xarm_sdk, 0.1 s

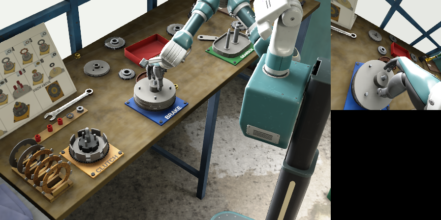R 496 -100 961, 0 0 -100, 76 -65 0, 60, tips 15 9 125, 23 84 126, 6 84 125, -10 39 64, -21 39 59. Base. Camera -75 1145 2044, 29 -69 -67, -91 -42 3
arm.set_servo_cartesian([496.0, -100.4, 960.5, 179.9, -0.2, 49.6])
arm.set_gripper_position(533)
arm.move_thumb(15.1, 9.1, 124.7)
arm.move_index(23.3, 84.3, 125.7)
arm.move_middle(6.3, 84.3, 125.5)
arm.move_ring(-9.8, 39.2, 64.5)
arm.move_little(-21.1, 38.7, 59.3)
base.move(0.0, 0.0, 0.0)

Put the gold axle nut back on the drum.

arm.set_servo_cartesian([496.3, -100.7, 984.1, 179.9, -0.1, 49.7])
arm.set_gripper_position(529)
arm.move_thumb(15.6, 8.9, 124.8)
arm.move_index(23.3, 84.1, 125.7)
arm.move_middle(6.3, 85.0, 125.5)
arm.move_ring(-9.7, 40.1, 64.9)
arm.move_little(-20.8, 38.8, 59.7)
